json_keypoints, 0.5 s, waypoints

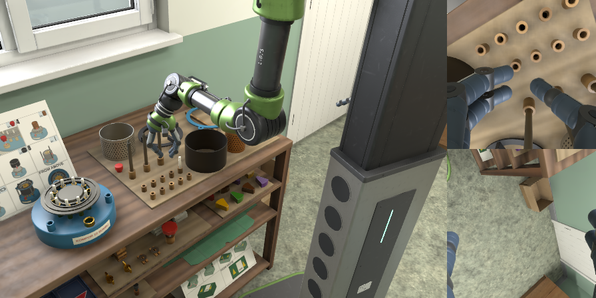R 212 -216 226, 55 3 -84, 84 5 55, 126, tips 0 -75 146, 12 74 147, -12 74 147. L 425 365 121, -8 -6 -100, 25 96 -8, 17, tips 0 17 145, 12 -17 147, -12 -17 146. Base. Camera -645 700 909, 73 -38 -57, -43 -90 3
{"right": {"points": [146.1, -219.1, 326.8, 150.5, -219.2, 186.4, 272.7, -212.4, 266.3], "thumb": [0.0, -74.9, 145.6], "index": [11.5, 73.7, 146.7], "middle": [-11.5, 73.7, 146.7]}, "left": {"points": [434.7, 372.1, 240.9, 429.6, 383.2, 120.1, 420.2, 347.5, 122.8], "thumb": [0.0, 17.5, 145.2], "index": [11.5, -16.6, 146.7], "middle": [-11.5, -16.6, 146.4]}, "base": [0.0, 0.0, 0.000]}

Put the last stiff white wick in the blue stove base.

{"right": {"points": [146.3, -218.9, 326.9, 150.6, -219.0, 186.4, 272.8, -212.2, 266.2], "index": [11.5, 73.6, 146.8], "middle": [-11.5, 73.6, 146.8]}, "left": {"points": [458.0, 316.6, 201.2, 453.3, 327.3, 80.3, 442.4, 291.8, 83.4], "thumb": [0.0, 18.2, 145.6], "index": [11.5, -16.4, 146.7], "middle": [-11.5, -16.0, 146.9]}, "base": [0.2, 0.1, 0.000]}
